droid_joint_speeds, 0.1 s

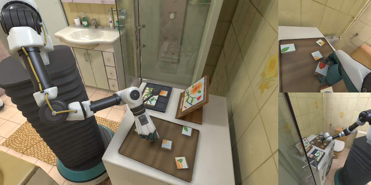R joints -9 36 94 -4 -82 113, 346 -546 37, 24 -5 -97, -19 -98 0, 28, tips 15 16 124, 15 73 125, 7 43 70, -10 41 62, -21 39 56. Torso joints 445. Base. Camera 108 -892 674, 34 67 -66, 88 -48 -4

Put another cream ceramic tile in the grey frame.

[-0.09, 0.03, 0.29, 0.03, 0.36, -0.59, 0.87, 0.000, 0.000, 0.000, 0.000, 0.000, 0.000, 0.000, 0.000, -0.016, 0.000, -0.001, -0.011, 0.000, 0.000, 0.000, 0.000, 0.000, 0.000, 0.00]
